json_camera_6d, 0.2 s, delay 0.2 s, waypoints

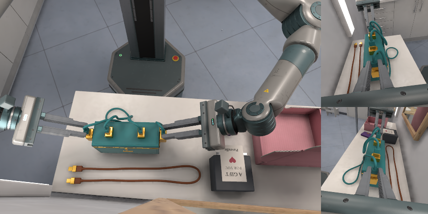R -238 69 661, 84 23 49, -2 92 -39, 19. L 20 75 661, -86 19 48, 2 -92 39, 19. Camera 1594, -1 -38 -93
{"right": {"position": [-0.238, 0.069, 0.661], "rotation": [0.537, -0.320, -0.780, -0.020, 0.920, -0.391], "gripper": 0.019}, "left": {"position": [0.020, 0.075, 0.661], "rotation": [-0.518, -0.340, -0.785, 0.017, -0.922, 0.388], "gripper": 0.019}}

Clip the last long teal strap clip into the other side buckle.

{"right": {"position": [-0.237, 0.075, 0.673], "rotation": [0.562, -0.306, -0.768, -0.019, 0.924, -0.382], "gripper": 0.000}, "left": {"position": [0.018, 0.080, 0.670], "rotation": [-0.521, -0.332, -0.786, 0.021, -0.926, 0.377], "gripper": 0.000}}
